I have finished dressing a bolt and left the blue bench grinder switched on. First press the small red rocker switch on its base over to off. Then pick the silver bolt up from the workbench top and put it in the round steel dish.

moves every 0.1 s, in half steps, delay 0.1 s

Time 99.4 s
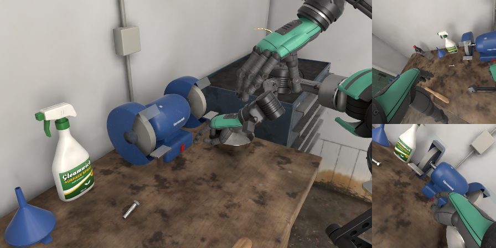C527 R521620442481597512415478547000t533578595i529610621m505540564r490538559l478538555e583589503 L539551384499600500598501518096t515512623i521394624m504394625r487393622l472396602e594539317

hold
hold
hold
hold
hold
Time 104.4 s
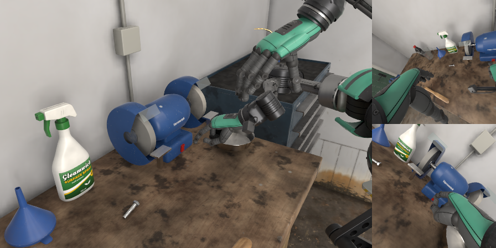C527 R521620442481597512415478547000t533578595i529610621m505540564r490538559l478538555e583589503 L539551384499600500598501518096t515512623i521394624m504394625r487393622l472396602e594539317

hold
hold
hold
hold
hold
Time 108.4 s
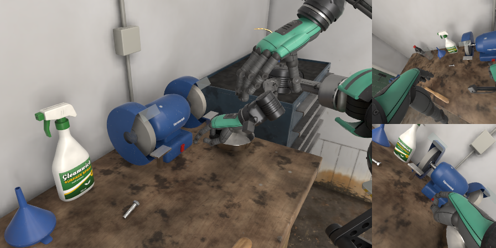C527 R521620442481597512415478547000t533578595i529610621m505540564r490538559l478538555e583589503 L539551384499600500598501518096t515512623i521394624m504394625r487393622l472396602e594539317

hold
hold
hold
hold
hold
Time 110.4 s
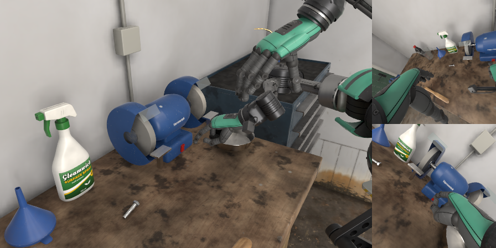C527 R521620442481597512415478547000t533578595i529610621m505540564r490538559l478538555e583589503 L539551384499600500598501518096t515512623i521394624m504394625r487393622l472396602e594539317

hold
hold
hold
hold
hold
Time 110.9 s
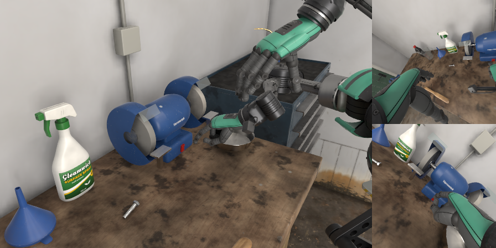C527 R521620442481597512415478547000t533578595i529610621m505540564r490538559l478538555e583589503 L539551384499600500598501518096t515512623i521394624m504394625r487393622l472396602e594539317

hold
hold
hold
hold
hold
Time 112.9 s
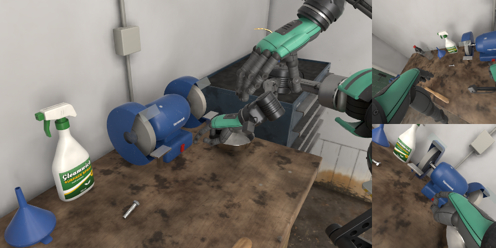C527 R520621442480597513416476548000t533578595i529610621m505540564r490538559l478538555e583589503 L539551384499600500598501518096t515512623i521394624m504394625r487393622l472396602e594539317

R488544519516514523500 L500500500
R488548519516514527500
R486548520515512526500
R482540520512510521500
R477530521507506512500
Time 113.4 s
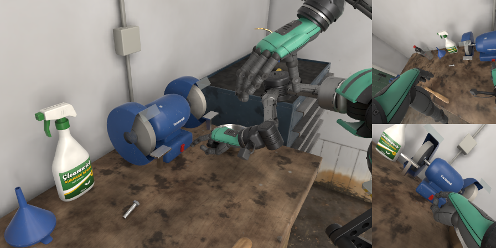C527 R517632448463588529429453552000t533578595i529610621m505540564r490538559l478538555e581595501 L539551384499600500598501518096t515512623i521394624m504394625r487393622l472396602e594539317

R478516518503502505500
R481506516
R484500512
R487498510
R491498508
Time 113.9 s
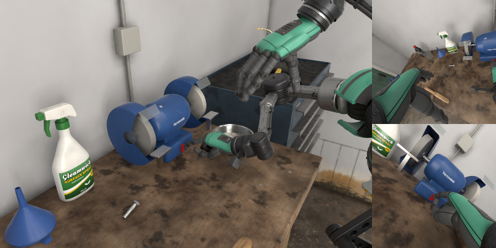C527 R511637452459585533433447552000t533578595i529609621m505540564r490538559l478538555e581597501 L539551384499600500598501518096t515512623i521394624m504394625r487393622l472396602e594539317

R491498508
R487498510500502500500
R486498511
R486500511
R488502512
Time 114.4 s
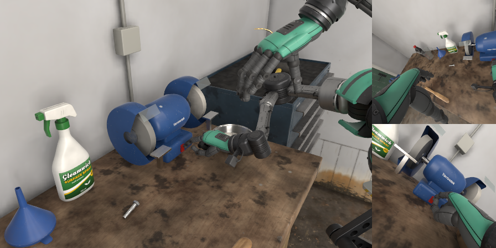C527 R509635453458584534434446552000t533578595i528603623m505540564r490538559l478538555e581596501 L540551384499600500598501518096t515512623i521394624m504394625r487393622l472396602e594539317

R488504512
R488504512
Ri501513496
Ri502515495
Ri502516495
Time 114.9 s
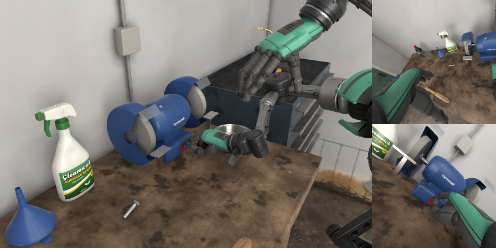C527 R508635454457584534434445552000t533578595i527599624m505540564r490538559l478538555e582596501 L540551384499600500598501518096t515512623i521394624m504394625r487393622l472396602e594539317

Ri502518494
Ri503519494
Ri503520493
Ri503522492
R492506510i503523491
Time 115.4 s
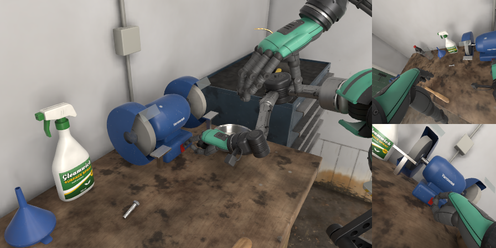C527 R508635454457584534434445551000t533578595i527600624m505540564r490538559l478538555e582596501 L540551384499600500598501518096t515512623i521394624m504394625r487393622l472396602e594539317

R504506502497502495500i503525490e498492501
R516500493493502492500i504526488
R526476485488496484500i503524488
R531458474485488474500i501506496
R533442469483486471500i499492504
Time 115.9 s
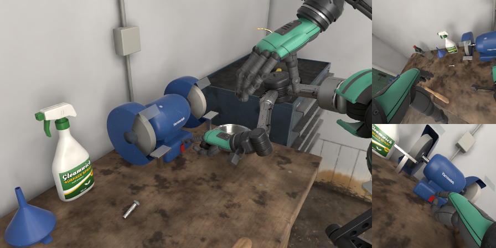C527 R513633451463589528429454553000t533578595i531625614m505540564r490538559l478538555e583593503 L539551385499600500598501518096t515512623i521394624m504394625r487393622l472396602e594540318

R530442468483486471500i498488506
R522450471485486474500i499492503
R513462478488490479500i500497501 L498500501
R506478490491494489500i500499500
R501490497i500502499
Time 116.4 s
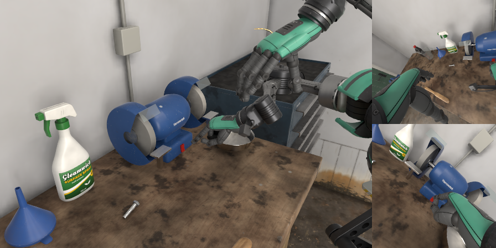C527 R519622444481597514416476548000t533578595i529609623m505540564r490538559l478538555e583589504 L539551384499600500598501518096t515512623i521394624m504394625r487393622l472396602e594540317

hold
hold
hold
hold
hold
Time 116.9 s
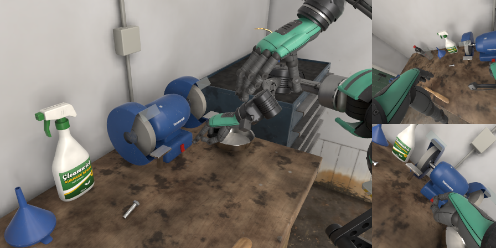C527 R519620443482598512415478548000t533578595i528607624m505540564r490538559l478538555e583589504 L539551385499600500598501518096t515512623i521394624m504394625r487393622l472396602e594540318

hold
R502500499
hold
hold
hold
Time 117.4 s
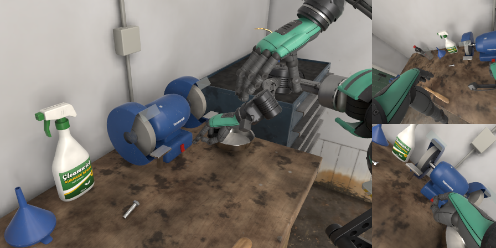C527 R519620443482598512415478548000t533578595i528607624m505540564r490538559l478538555e583589504 L539551385499600500598501518096t515512623i521394624m504394625r487393622l472396602e594540318

hold
hold
hold
hold
hold
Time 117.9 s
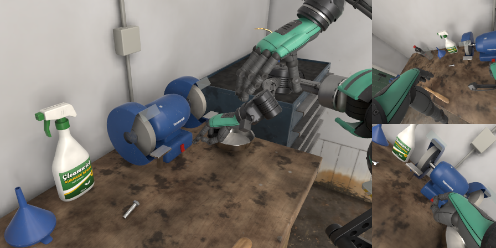C527 R519620443482598512415478548000t533578595i528607624m505540564r490538559l478538555e583589504 L539551385499600500598501518096t515512623i521394624m504394625r487393622l472396602e594540318

hold
hold
hold
hold
hold
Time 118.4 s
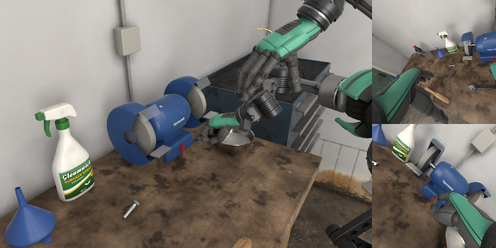C527 R519620443482598512415478548000t533578595i528607624m505540564r490538559l478538555e583589504 L539551385499600500598501518096t515512623i521394624m504394625r487393622l472396602e594540318

hold
hold
hold
hold
hold
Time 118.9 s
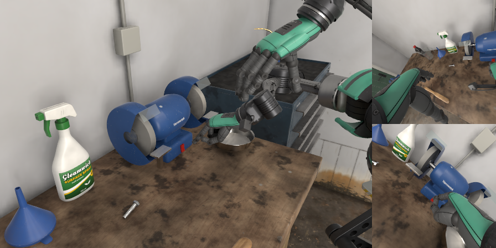C527 R519620443482598512415478548000t533578595i528607624m505540564r490538559l478538555e583589504 L539551385499600500598501518096t515512623i521394624m504394625r487393622l472396602e594540318

hold
hold
hold
hold
hold
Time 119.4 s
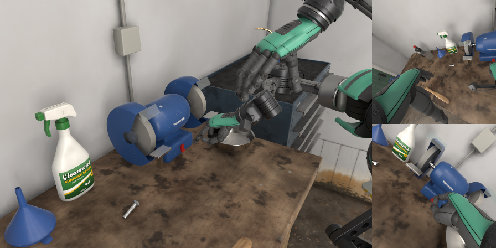C527 R519620443482598512415478548000t533578595i528607624m505540564r490538559l478538555e583589504 L539551385499600500598501518096t515512623i521394624m504394625r487393622l472396602e594540318

hold
hold
hold
hold
hold
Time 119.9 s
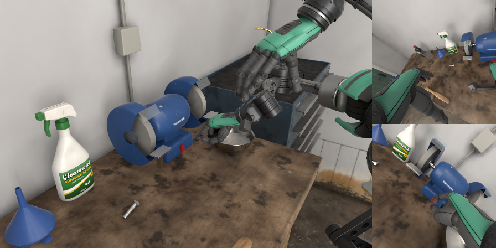C527 R519620443482598512415478548000t533578595i528607624m505540564r490538559l478538555e583589504 L539551385499600500598501518096t515512623i521394624m504394625r487393622l472396602e594540318

hold
hold
hold
hold
hold
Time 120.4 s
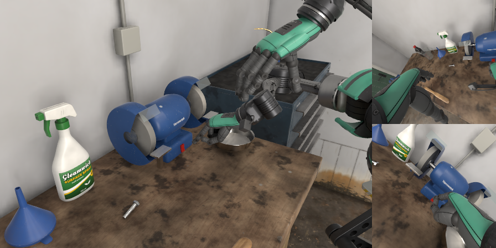C527 R519620443482598512415478548000t533578595i528607624m505540564r490538559l478538555e583589504 L539551385499600500598501518096t515512623i521394624m504394625r487393622l472396602e594540318

hold
hold
hold
hold
hold
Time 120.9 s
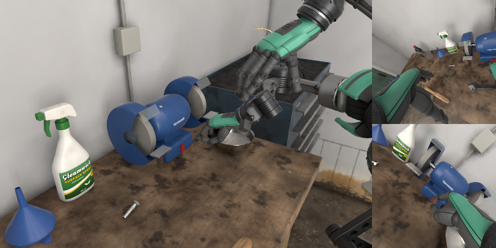C527 R519620443482598512415478548000t533578595i528607624m505540564r490538559l478538555e583589504 L539551385499600500598501518096t515512623i521394624m504394625r487393622l472396602e594540318

hold
hold
hold
hold
hold
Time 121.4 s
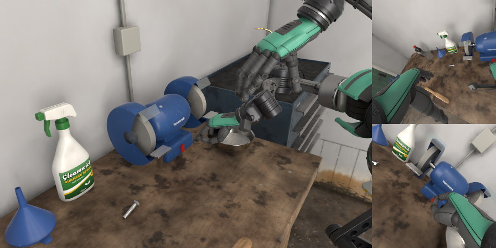C527 R519620443482598512415478548000t533578595i528607624m505540564r490538559l478538555e583589504 L539551385499600500598501518096t515512623i521394624m504394625r487393622l472396602e594540318

hold
hold
hold
hold
hold
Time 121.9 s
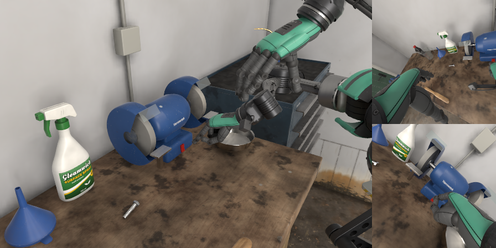C527 R519620443482598512415478548000t533578595i528607624m505540564r490538559l478538555e583589504 L539551385499600500598501518096t515512623i521394624m504394625r487393622l472396602e594540318

hold
hold
hold
hold
hold
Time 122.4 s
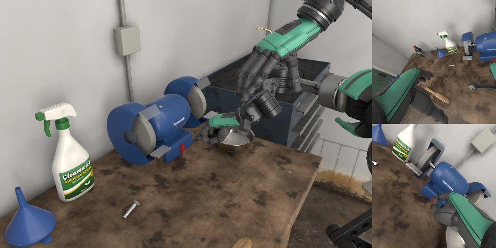C527 R519620443482598512415478548000t533578595i528607624m505540564r490538559l478538555e583589504 L539551385499600500598501518096t515512623i521394624m504394625r487393622l472396602e594540318

hold
hold
hold
hold
hold
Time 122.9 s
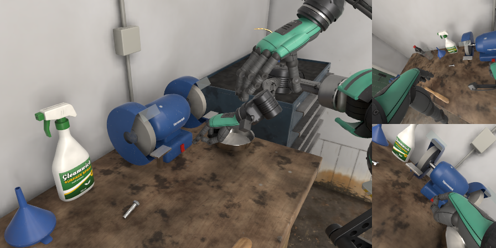C527 R519620443482598512415478548000t533578595i528607624m505540564r490538559l478538555e583589504 L539551385499600500598501518096t515512623i521394624m504394625r487393622l472396602e594540318

hold
hold
hold
hold
hold
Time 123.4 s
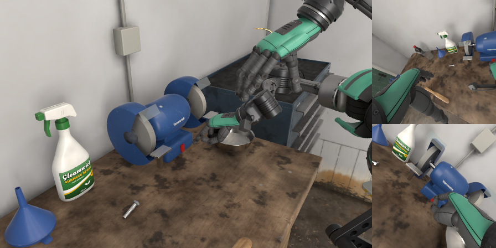C527 R519620443482598512415478548000t533578595i528607624m505540564r490538559l478538555e583589504 L539551385499600500598501518096t515512623i521394624m504394625r487393622l472396602e594540318

hold
hold
hold
hold
hold
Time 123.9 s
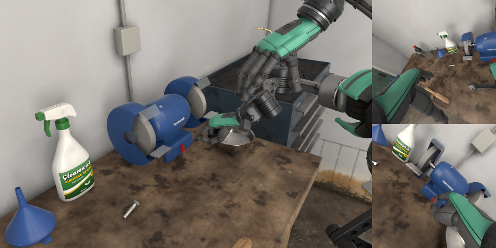C527 R519620443482598512415478548000t533578595i528607624m505540564r490538559l478538555e583589504 L539551385499600500598501518096t515512623i521394624m504394625r487393622l472396602e594540318

Rt500497503i499503498
Rt498481518i495502499m500501502
Rt492446532i491500500m501501505r500500502l500500501
Rt489430526i490500499m501501507r500501505l501500502
Rt486436510i493500499m501501506l501501504
Rt489457497i496499500m500502505
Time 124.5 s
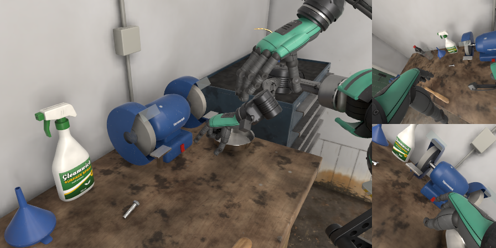C527 R519620443482598512415478548049t522510627i517606624m506541571r490539563l479538557e583589504 L539551385499600500598501518096t515512623i521394624m504394625r487393622l472396602e594540318

Ri498500500m500502504r500500502l500501503
Rr500501501
Rm500501501r500501501
Rr500501501
hold
R499498498t500506501i500492502
R493490484501498497500t500512501i500486502
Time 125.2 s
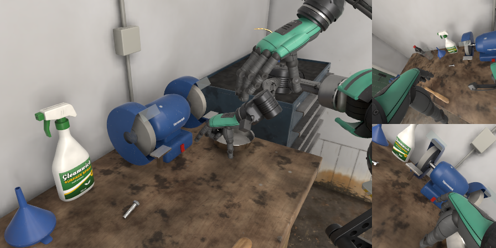C527 R519620443482598512415478548071t515488623i515605624m506544574r490540565l478539560e583589504 L539551385499600500598501518096t515512623i521394624m504394625r487393622l472396602e594540318

R483480464502494496500t500514500i500484497
R470474439501488495500t500512495i500488493e450490455
R460472421501486495500t499511489i500489486e440486443
R453478414501486495500t500512484i501489486
R446486413501486495500t501510487i502490490
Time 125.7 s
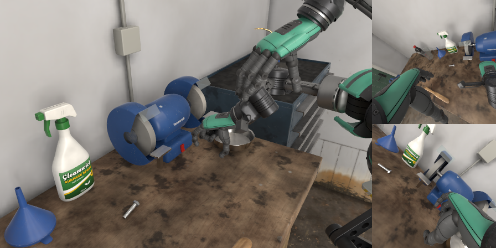C527 R514616432485598511411481542041t515508619i515583617m506544574r490540566l478539560e574587495 L539551385499600500598501518096t515512623i521394624m504394625r487393622l472396602e594540318

R441492416500488496500t501512492i501490496
R437500419500488496500t501510497i501494499
R432512424497490495500t500504499i500495500 L502500499
R427520432495492496500t500501500i500497500e470500427
R420528440495494496500e477500430
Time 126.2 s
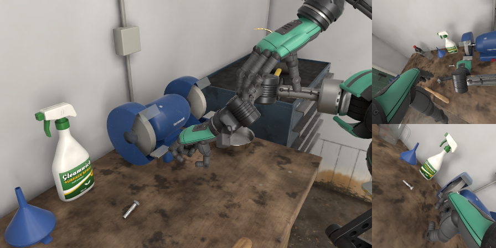C527 R497616408491599510406488531018t517523606i517569608m506544574r490540566l478539560e559587470 L539551384499600500598501518096t515512623i521394624m504394625r487393622l472396602e594540317

R416530450495494496500t500501500i500499500
R415540460494496494500t500500499i500499500
R412544469492498495500t500503499i500496499m500500498r500500499l501500498
R409548480492498495500t500502500i500499500m499500500r500500501l501500500
R411548488492498495500i500498499m500500499r500501500l500500499
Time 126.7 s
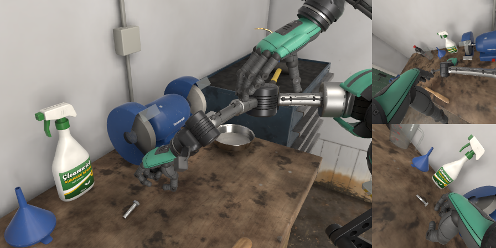C527 R475625396497600505404496528015t517525606i517566607m506544573r490540565l479539559e555589450 L539551384499600500598501518096t515512623i521394624m504394625r487393622l472396602e594540317

R430542495493500497500t501501501i500502501m500500501r500500501l500500501
R452530501495500499500i500502500
R474516504
hold
hold
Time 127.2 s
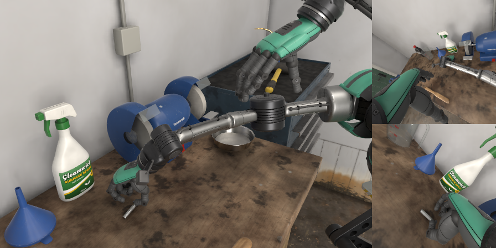C527 R462633394501600501404501527014t517526607i517567607m506544574r490540566l479539560e556589437 L539551384499600500598501518096t515512623i521394624m504394625r487393622l472396602e594540317

hold
hold
R500502500
R500506500
R500510500498502501500
